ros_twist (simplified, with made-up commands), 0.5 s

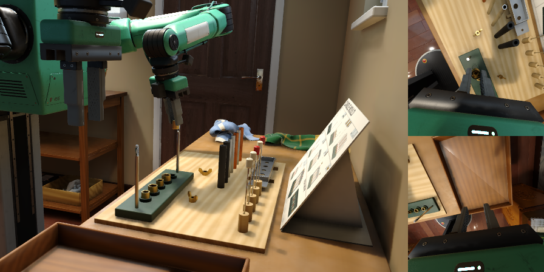R 485 -477 294, 0 0 -100, -6 -100 0, 34. L 431 28 198, 14 22 -96, 84 -54 0, 19. Base. Camera 778 -923 387, -26 94 -22, 96 28 4

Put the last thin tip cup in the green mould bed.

right_twist: {linear: {x: 0.000, y: 0.001, z: 0.000}, angular: {x: 0.00, y: 0.00, z: 0.00}}
right_gripper: {position: 0.034}
left_twist: {linear: {x: -0.003, y: -0.020, z: -0.220}, angular: {x: 0.01, y: 0.00, z: 0.09}}
left_gripper: {position: 0.000}
cmd_vel: {linear: {x: 0.000, y: 0.000}, angular: {z: 0.000}}
